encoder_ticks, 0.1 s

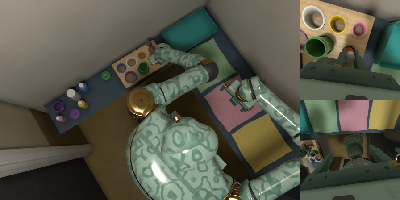R joints 119 12 -100 106 -95 95 -119, 348 5 412, 0 0 -100, 0 -100 0, 110. L joints 84 -19 132 110 112 48 138, 316 427 75, 4 21 -98, 98 -18 0, 24. Torso joints 447. Base. Camera -31 123 1472, 11 11 -99, 73 -68 1
3406,2188,908,3259,972,3128,693,110,3009,1837,3549,3296,3323,2599,3620,24,447,0,0,2048

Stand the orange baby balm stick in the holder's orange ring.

3406,2188,908,3259,972,3128,692,110,3001,1839,3550,3289,3330,2598,3620,0,447,0,0,2048
